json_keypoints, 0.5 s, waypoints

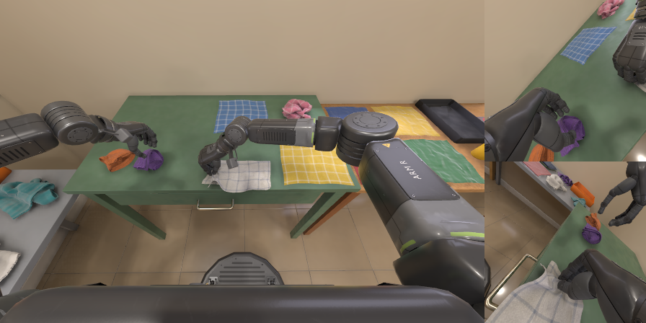R 429 114 881, 0 0 -100, 0 100 0, 0, tips 16 42 125, 21 55 127, 4 50 125, -13 50 122, -29 52 110. L 452 322 983, 0 0 -100, -96 28 0, 35, tips 15 -22 124, 21 -72 125, 4 -72 125, -13 -73 122, -27 -75 109. Base. Head 0 52. Camera 75 2 1415, 60 0 -80, 0 -100 0
{"right": {"points": [429.4, 114.0, 1001.2, 429.2, 103.9, 881.2, 429.2, 123.9, 881.2], "thumb": [16.3, 42.3, 124.6], "index": [20.8, 54.6, 126.8], "middle": [3.6, 49.8, 125.4], "ring": [-13.1, 50.5, 122.2], "little": [-28.6, 52.3, 109.9]}, "left": {"points": [451.8, 321.6, 1103.1, 425.7, 329.2, 983.0, 478.8, 313.8, 983.2], "thumb": [15.1, -22.0, 123.9], "index": [20.8, -72.1, 125.1], "middle": [4.2, -72.3, 125.0], "ring": [-12.6, -72.8, 121.6], "little": [-27.3, -74.6, 109.0]}, "base": [0.0, 0.0, 0.000], "head": [-0.001, 0.907]}

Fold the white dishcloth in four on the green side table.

{"right": {"points": [429.4, 122.0, 1001.2, 429.2, 93.4, 881.3, 429.2, 150.4, 881.2], "thumb": [14.5, 20.4, 125.0], "index": [20.8, 72.0, 125.4], "middle": [4.6, 73.0, 125.5], "ring": [-13.1, 72.4, 122.2], "little": [-27.8, 75.1, 109.0]}, "left": {"points": [452.4, 322.4, 1103.0, 425.3, 329.5, 983.0, 479.0, 313.9, 983.0], "thumb": [15.4, -20.8, 123.7], "index": [20.7, -72.9, 125.1], "middle": [4.2, -72.5, 125.1], "ring": [-12.7, -72.8, 121.7], "little": [-27.3, -75.3, 109.5]}, "base": [0.1, 0.2, 0.000]}
